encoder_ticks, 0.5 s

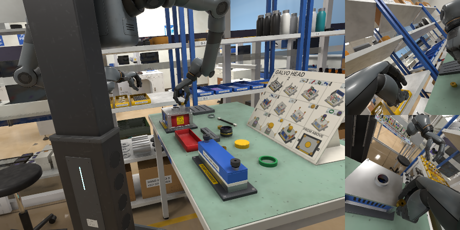R joints 69 60 -121 82 -17 39 55, 459 -200 108, 0 -1 -100, -23 97 -1, 16, tips 16 31 123, 25 64 124, 6 63 123, -13 40 62. L joints -10 37 -54 116 -62 -44 88, 436 55 207, 56 -12 -82, -81 14 -57, 12, tips 16 -32 123, 25 -61 124, 6 -61 125, -13 -40 67. Torso joints 861. Base. Camera -687 -523 377, 91 31 -28, 30 -95 -8
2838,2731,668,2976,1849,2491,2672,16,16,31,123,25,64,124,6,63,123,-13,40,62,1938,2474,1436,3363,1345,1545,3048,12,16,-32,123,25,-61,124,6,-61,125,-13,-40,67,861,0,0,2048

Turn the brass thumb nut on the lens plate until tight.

2561,2876,929,3289,2010,1839,2945,3,18,38,121,25,61,123,6,61,123,-13,41,58,1938,2474,1437,3362,1346,1546,3049,12,16,-32,123,25,-61,124,6,-61,124,-13,-40,67,860,0,0,2048
